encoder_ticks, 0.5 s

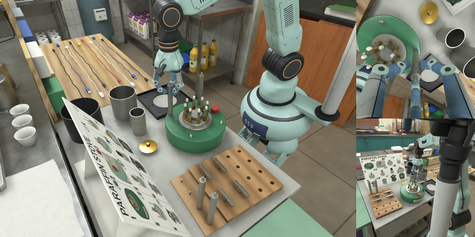R joints 14 8 97 3 65 65, 433 -103 189, -1 0 -100, 18 -98 0, 23, tips 0 -20 146, 17 10 146, -17 10 146. Torso joints 216. Base. Camera 789 478 627, -43 -64 -64, -83 56 0
2205,2143,3151,2078,2791,2787,23,0,-20,146,17,10,146,-17,10,146,216,0,0,2048

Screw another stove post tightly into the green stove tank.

2206,2142,3152,2080,2789,2006,23,0,-19,146,17,10,146,-17,10,146,216,0,0,2048
